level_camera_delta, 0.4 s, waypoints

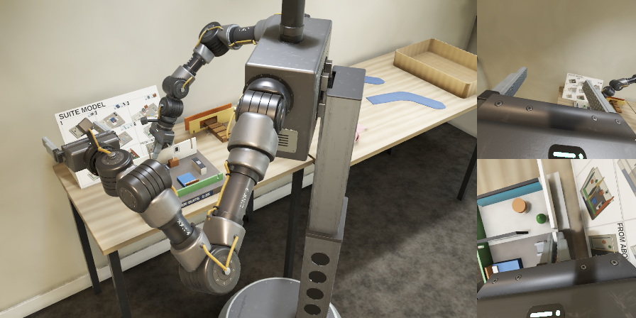R -325 1127 1531, -36 90 -24, -55 0 83, 5. L -373 616 913, -65 7 76, 76 6 65, 110. Base. Camera 2022, 0 60 80, 100 -1 0

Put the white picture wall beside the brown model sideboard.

R500507500500500500495 L500500500 B500500500
